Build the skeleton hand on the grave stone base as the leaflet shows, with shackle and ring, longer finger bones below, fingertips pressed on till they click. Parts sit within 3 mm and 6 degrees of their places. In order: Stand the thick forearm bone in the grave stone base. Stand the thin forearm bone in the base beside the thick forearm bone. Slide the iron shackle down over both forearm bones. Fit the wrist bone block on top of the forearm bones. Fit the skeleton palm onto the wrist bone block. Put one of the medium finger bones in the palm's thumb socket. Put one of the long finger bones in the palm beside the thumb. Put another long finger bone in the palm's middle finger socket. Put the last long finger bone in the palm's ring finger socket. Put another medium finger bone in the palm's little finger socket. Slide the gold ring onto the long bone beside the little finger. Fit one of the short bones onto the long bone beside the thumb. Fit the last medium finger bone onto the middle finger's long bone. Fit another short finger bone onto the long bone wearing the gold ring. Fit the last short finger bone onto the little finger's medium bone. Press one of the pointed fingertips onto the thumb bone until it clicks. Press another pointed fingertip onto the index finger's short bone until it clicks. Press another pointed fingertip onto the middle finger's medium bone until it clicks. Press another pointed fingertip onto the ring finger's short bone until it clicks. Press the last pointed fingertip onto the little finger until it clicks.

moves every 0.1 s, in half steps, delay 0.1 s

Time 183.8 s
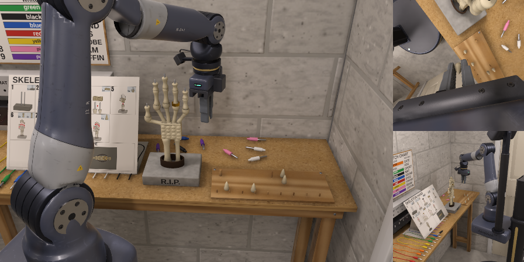C530 R505605457501600500537500593014e454518396

R402458524499484502500
R401462528499486502500
R401470534499486502500
R404480546501486503500
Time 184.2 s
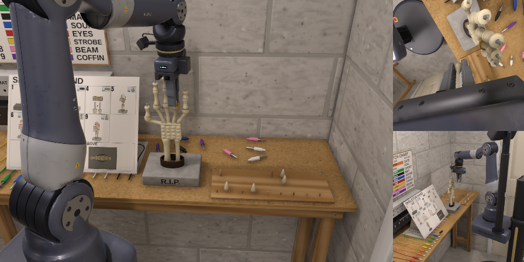C530 R484596462501600500526500597014e445515391

R418498554502488501500
R441518561500492500500
R466530554499494502500
R488528538
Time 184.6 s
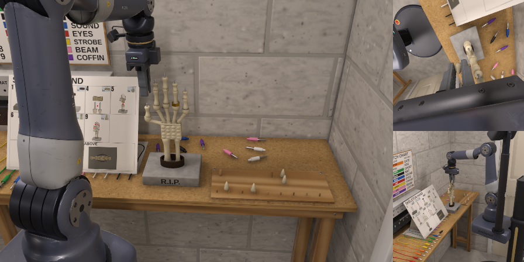C530 R468594471501600500518500598014e443516395

R500518521
hold
hold
hold
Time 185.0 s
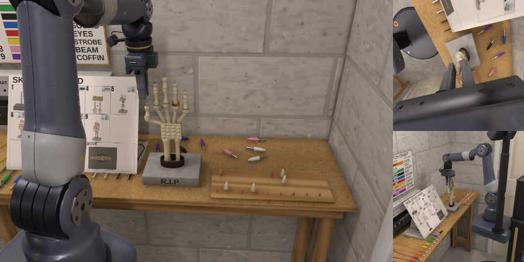C530 R465600478500600500516500599014e444517401

R500500500
R502502501
R504508499
R509514499
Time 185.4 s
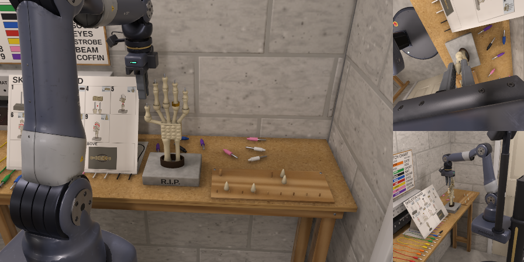C530 R465600479500600500516500599014e444517401

R507516498
R505514497
R501512498
R501510498
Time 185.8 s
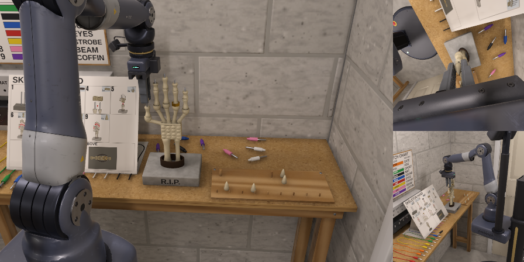C530 R466603478500600500516500599014e444518402

R501510498
R501508498
hold
hold
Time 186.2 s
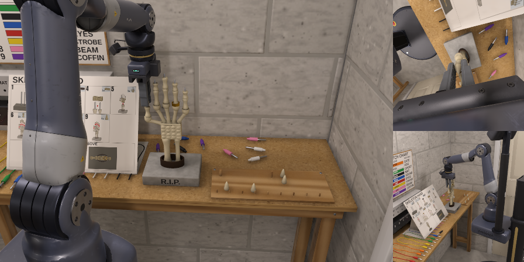C530 R466605479500600500516500599014e444518403

R501500498
hold
hold
hold
R503500499
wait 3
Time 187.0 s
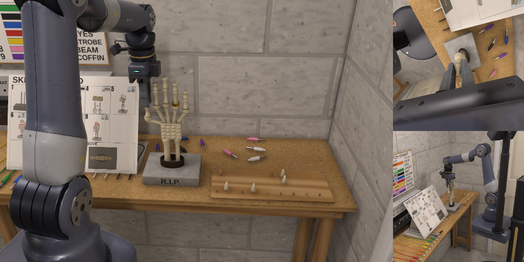C530 R467606479500600500516500599014e445518403

R501504498
R501508498
R501508498
R501508498
R503510499
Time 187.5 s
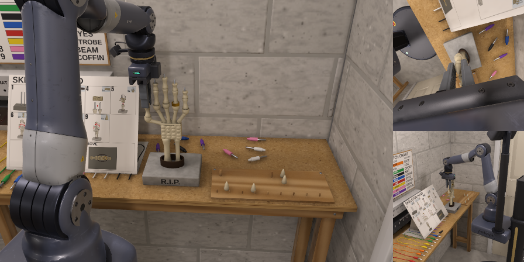C530 R466607479500600500516500599014e445518403

R503512497
R503512497
hold
R505504497
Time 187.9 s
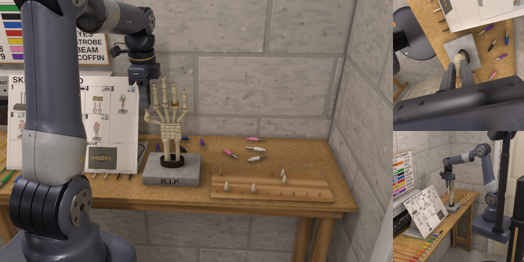C530 R466607479500600500516500599014e445518403

R505498497
R505494497
R503492499
R501492498
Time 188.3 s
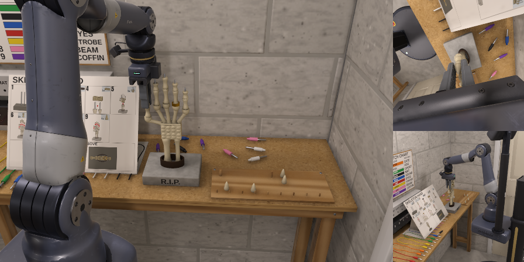C530 R466607478500600500516500599014e445518403

hold
hold
hold
R501504498
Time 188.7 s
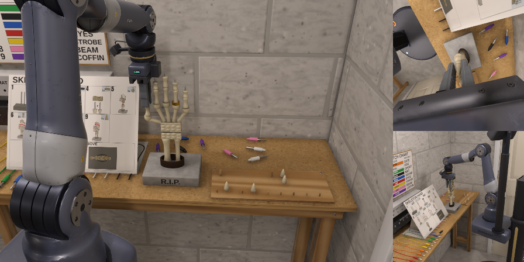C530 R467606478500600500516500599014e445518403

R501508498
R501506498
hold
hold
R503502499500500500511
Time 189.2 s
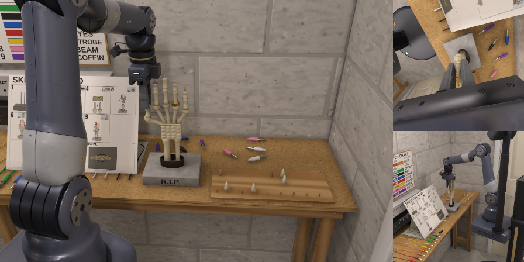C530 R466607478500600500516500599014e445518403

hold
hold
hold
R501492498
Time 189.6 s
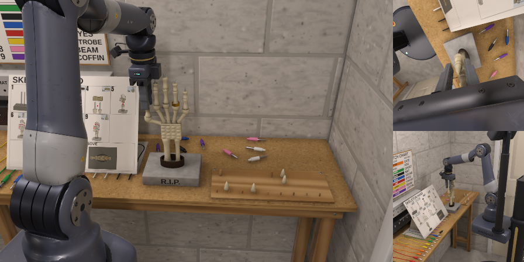C530 R467607479500600500516500599025e445518403

R501478498
R501454498
R501430498
R504410499500502500500
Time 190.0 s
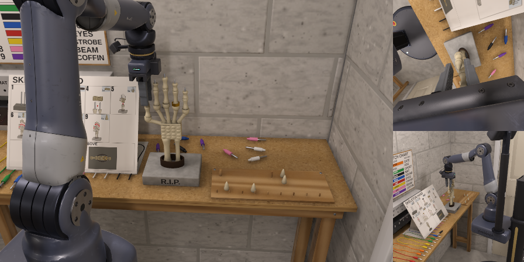C530 R467602478500600500516500599025e444518402

R511396497500506500500
R530404492500510500500
R554424489500512500500
R578456486500516500500
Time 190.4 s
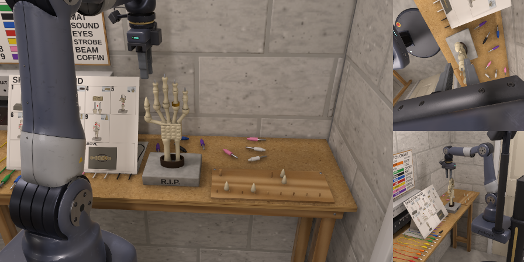C530 R469582478500600500520500598025e444517398

R595494483500518500500
R602524481498518499500
R600542481498520499500
R596554482500522500500
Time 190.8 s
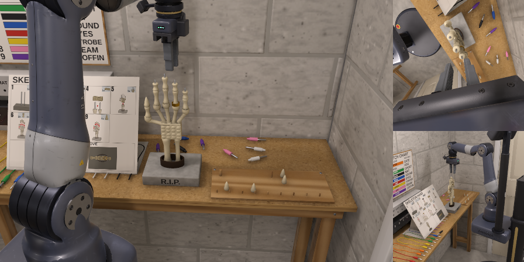C530 R488579475500600500532500595025e449518400

R593562483500524500500
R589564484501524498500
R586568485501524498500
R584570484500524500500
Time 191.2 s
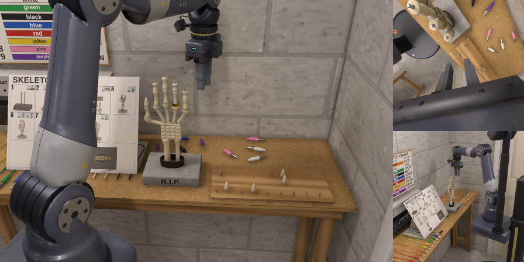C530 R509592471499600500548500588025e459521405

R584572486500524500500
R580574485501524498500
R580576485501524498500
R578576484501524498500
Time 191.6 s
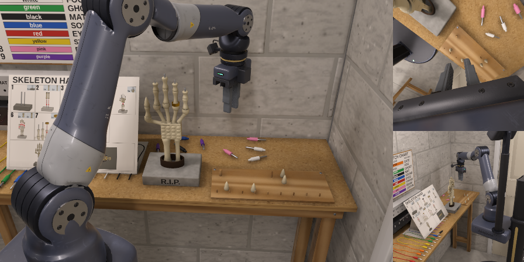C530 R527607468499600500563501578025e470527410

R576578486501522498500
R576580486501522498500
R573578487501520498500
R571580486500518500500
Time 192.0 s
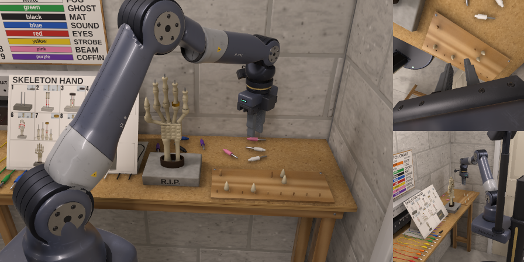C530 R544625465499600500575500566025e483537415

R569582488500518500500
R565582487501516498500
R558576489503514499500
R545562491503510499500
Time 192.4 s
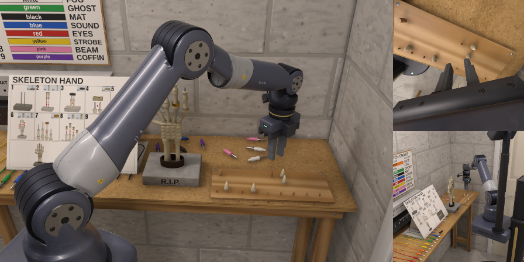C530 R559643463499600500583501555025e496550418

R526544496501504498500
R511524497
R503510499
hold
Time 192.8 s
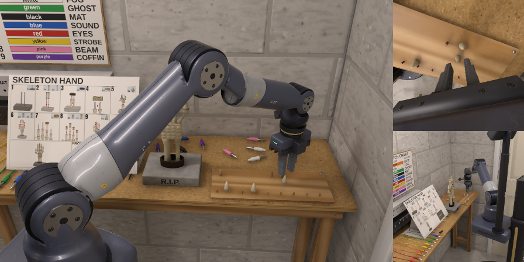C530 R566653462499600500586500551025e502559419

hold
hold
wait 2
R498496499
hold
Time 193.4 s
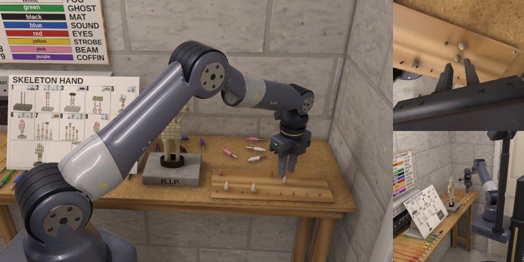C530 R566654462500600500586500551025e502559419

hold
R498498499
hold
R498500499
R498510499
R496522501
R496532501
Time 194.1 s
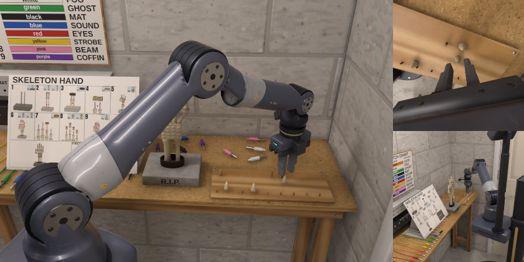C530 R566654462500600500586500551025e503559420

R498534499
R499530497
R499518497
R499508497
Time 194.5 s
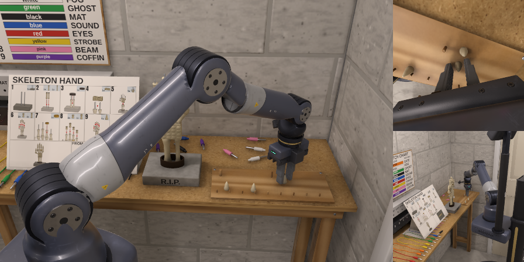C530 R566661462500600500586500551025e504563421

hold
hold
R498498499
R498498499500500500475
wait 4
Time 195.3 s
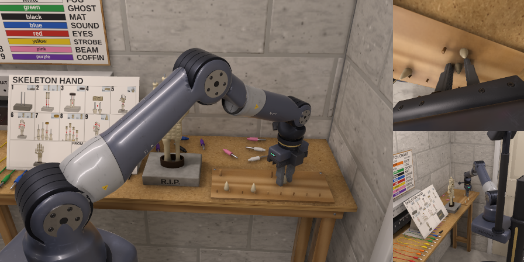C530 R566663462500600500586500551025e504563421

hold
hold
hold
R498496499
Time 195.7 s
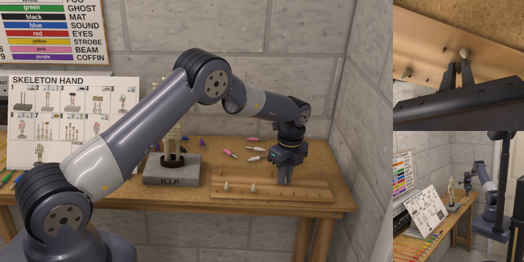C530 R566663462500600500586500551014e504563421

R498486499
R496470499
R485448500500498500500
R474428504500496500500
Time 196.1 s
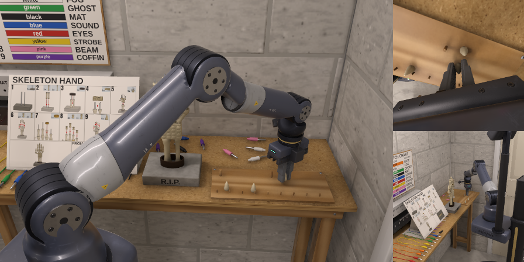C530 R565658462500600500586500551014e503562420

R458416506500492500500
R446412506500490500500
R436410510500490500500
R434414511500490500500
